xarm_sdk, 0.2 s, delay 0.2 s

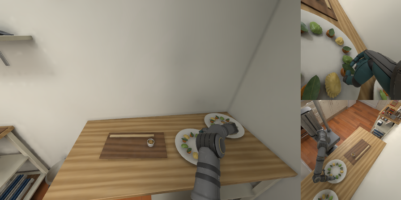R 525 -292 31, 2 2 -100, 87 49 2, 7, tips 14 24 90, 15 51 92, 6 36 58. Base. Camera 29 149 688, 85 -8 -52, -9 -100 0
arm.set_servo_cartesian([525.4, -292.4, 30.7, 178.6, -0.5, 119.3])
arm.set_gripper_position(76)
arm.move_thumb(14.4, 24.1, 90.4)
arm.move_index(14.9, 51.5, 91.7)
arm.move_middle(5.6, 36.3, 58.4)
base.move(0.0, 0.0, 0.0)

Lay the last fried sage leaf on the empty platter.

arm.set_servo_cartesian([525.4, -292.7, 23.4, 178.5, -0.4, 119.3])
arm.set_gripper_position(58)
arm.move_thumb(14.6, 24.1, 90.4)
arm.move_index(14.9, 50.0, 91.6)
arm.move_middle(5.5, 36.3, 58.9)
base.move(0.0, 0.1, 0.0)
